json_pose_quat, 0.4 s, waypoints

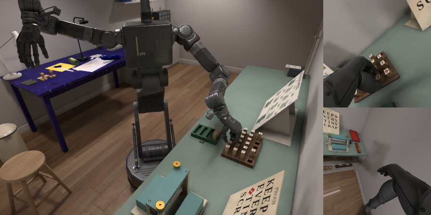R 395 -463 479, 0 0 -100, 100 0 0, 96, tips 15 -12 123, 21 106 124, 4 106 125, -13 107 122, -28 104 102. L 554 334 61, 0 0 -100, -67 -74 0, 10, tips 15 -30 124, 15 -65 125, 6 -44 74, -10 -40 66, -21 -39 59. Base. Camera 1251 -73 722, -85 10 -52, 13 99 -3
{"right": {"position": [0.395, -0.463, 0.479], "rotation": [0.000, 0.707, 0.708, 0.001], "gripper": 0.096, "thumb": [0.015, -0.012, 0.123], "index": [0.021, 0.106, 0.124], "middle": [0.004, 0.106, 0.125], "ring": [-0.013, 0.107, 0.122], "little": [-0.028, 0.104, 0.102]}, "left": {"position": [0.554, 0.334, 0.061], "rotation": [0.001, -0.933, 0.359, 0.001], "gripper": 0.010, "thumb": [0.015, -0.030, 0.124], "index": [0.015, -0.065, 0.125], "middle": [0.006, -0.044, 0.074], "ring": [-0.010, -0.040, 0.066], "little": [-0.021, -0.039, 0.059]}, "base": [0.000, 0.000, 0.000]}

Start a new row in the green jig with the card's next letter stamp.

{"right": {"position": [0.395, -0.462, 0.479], "rotation": [-0.001, 0.707, 0.707, 0.000]}, "left": {"position": [0.554, 0.334, 0.057], "rotation": [0.001, -0.935, 0.355, 0.001], "gripper": 0.002, "thumb": [0.015, -0.034, 0.124], "index": [0.016, -0.058, 0.125]}, "base": [0.000, 0.000, -0.001]}
